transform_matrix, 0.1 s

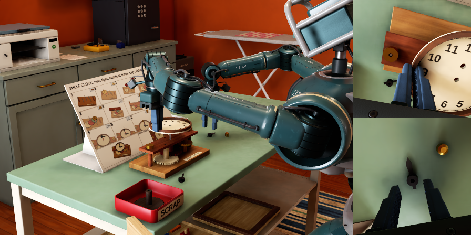R 516 -285 45, 0 0 -100, -99 16 0, 33. L 544 67 139, 0 0 -100, -14 -99 0, 4. Base. Camera -140 1253 604, 44 -85 -30, -89 -46 0
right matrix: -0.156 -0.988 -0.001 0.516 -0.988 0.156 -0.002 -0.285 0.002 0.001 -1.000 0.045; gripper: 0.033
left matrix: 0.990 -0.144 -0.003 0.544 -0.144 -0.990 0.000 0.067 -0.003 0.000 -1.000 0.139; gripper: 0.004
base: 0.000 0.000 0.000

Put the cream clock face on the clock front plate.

right matrix: -0.155 -0.988 -0.001 0.517 -0.988 0.155 -0.002 -0.285 0.002 0.001 -1.000 0.045
left matrix: 0.991 -0.135 -0.004 0.544 -0.135 -0.991 0.000 0.066 -0.004 0.000 -1.000 0.132; gripper: 0.000
